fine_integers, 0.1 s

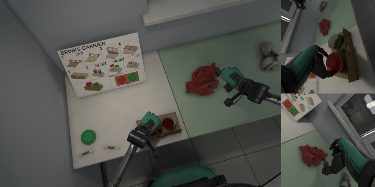R 528 -221 217, 27 -10 -96, 94 24 24, 31, tips 16 15 107, 16 78 108, 6 43 74, -10 40 66, -21 39 60. L 449 152 108, 32 14 -94, -46 89 -2, 35, tips 13 -11 124, 15 -78 125, 6 -45 63, -10 -43 56, -22 -42 51. Base. Camera 189 211 1035, 42 -6 -90, -25 -97 -5
52828,-22100,21691,17751,22422,1246,3056,1610,1529,10733,1603,7829,10784,624,4340,7420,-1004,4010,6614,-2148,3921,5963,44905,15210,10786,-6706,27086,924,3495,1304,-1145,12438,1499,-7819,12542,638,-4462,6308,-1030,-4306,5616,-2194,-4178,5077,0,0,0

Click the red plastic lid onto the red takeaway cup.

52844,-22099,21672,17752,22424,1243,3042,1604,1535,10734,1606,7816,10780,624,4333,7421,-1009,4009,6614,-2122,3923,5975,44929,15208,10747,-6706,27085,915,3640,1307,-992,12436,1504,-7963,12537,638,-4464,6299,-1064,-4256,5581,-2155,-4177,5070,7,-3,-2
